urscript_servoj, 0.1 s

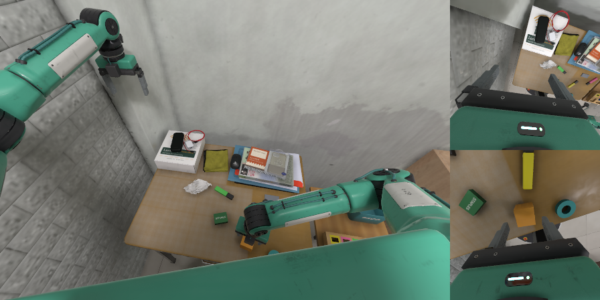R joints 45 40 -102 120 38 -76 121, 308 -133 94, 1 1 -100, -51 -86 -1, 72. L joints 87 26 -75 56 79 -100 18, 773 247 473, 1 1 -100, -20 -98 -1, 110. Torso joints 812. Base. Head -8 50. Camera 132 -11 858, 63 -9 -77, -15 -99 0
servoj([0.7902, 0.6939, -1.7729, 2.0983, 0.6611, -1.3300, 2.1184]) # right
rq_move(88) # right
servoj([1.5257, 0.4512, -1.3035, 0.9858, 1.3845, -1.7496, 0.3068]) # left
rq_move(0) # left
set_torso([0.812])
set_base([0.000, 0.000, 0.0000])
set_head([-0.1456, 0.8797])

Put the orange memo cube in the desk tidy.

servoj([0.7881, 0.6902, -1.7725, 2.0884, 0.6652, -1.3221, 2.1093]) # right
servoj([1.5257, 0.4508, -1.3036, 0.9846, 1.3845, -1.7494, 0.3062]) # left
